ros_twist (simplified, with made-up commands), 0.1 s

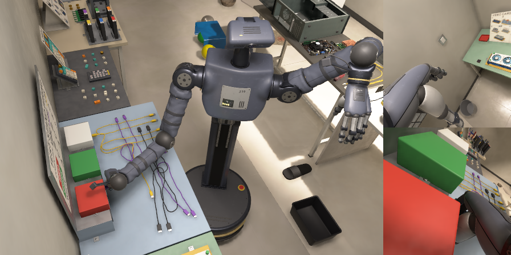R 384 -539 59, -1 -16 -99, -89 -44 8, 15, tips 14 26 124, 15 69 126, 6 44 68, -10 41 62, -22 40 55. L 451 302 704, 0 0 -100, -100 0 0, 96, tips 15 12 123, 21 -106 124, 4 -106 125, -13 -107 122, -28 -104 102. Base. Camera 1191 -117 1423, -67 -4 -74, -11 99 5

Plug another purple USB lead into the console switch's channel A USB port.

right_twist: {linear: {x: -0.040, y: 0.084, z: 0.090}, angular: {x: 0.00, y: 0.00, z: 0.61}}
right_gripper: {position: 0.015}
right_thumb: {thumb_x: 0.000, thumb_y: 0.000, thumb_z: 0.000}
right_index: {index_x: 0.000, index_y: 0.000, index_z: 0.000}
right_middle: {middle_x: 0.000, middle_y: 0.000, middle_z: 0.000}
right_ring: {ring_x: 0.000, ring_y: 0.000, ring_z: 0.000}
right_little: {little_x: 0.003, little_y: -0.005, little_z: 0.019}
left_twist: {linear: {x: 0.000, y: 0.000, z: 0.000}, angular: {x: 0.00, y: 0.00, z: 0.00}}
left_gripper: {position: 0.096}
left_thumb: {thumb_x: 0.000, thumb_y: 0.000, thumb_z: 0.000}
left_index: {index_x: 0.000, index_y: 0.000, index_z: 0.000}
left_middle: {middle_x: 0.000, middle_y: 0.000, middle_z: 0.000}
left_ring: {ring_x: 0.000, ring_y: 0.000, ring_z: 0.000}
left_little: {little_x: 0.000, little_y: 0.000, little_z: 0.000}
cmd_vel: {linear: {x: 0.000, y: 0.000}, angular: {z: 0.00}}
